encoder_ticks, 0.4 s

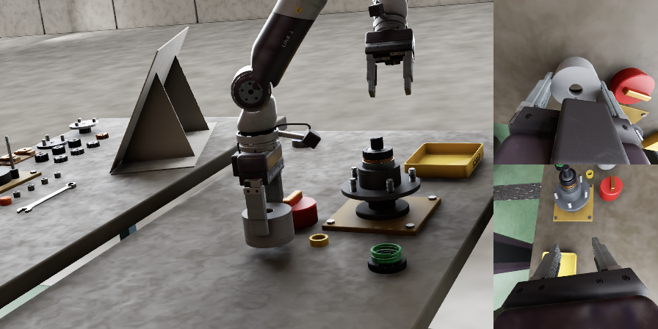R joints 5 30 27 109 66 44 21, 387 -77 187, -3 64 -77, 100 4 0, 60. L joints 15 64 17 62 0 37 -15, 542 316 58, 0 0 -100, 0 -100 0, 83. Torso joints 774. Base. Camera 115 1550 520, 33 -90 -27, -94 -31 -12
2110,2389,2352,3287,2804,2547,2286,60,2217,2774,2238,2759,2051,2465,1875,83,774,0,0,2048

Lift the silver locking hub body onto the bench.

2110,2390,2352,3287,2804,2547,2285,60,2216,2807,2240,2737,2050,2450,1875,72,774,0,0,2048
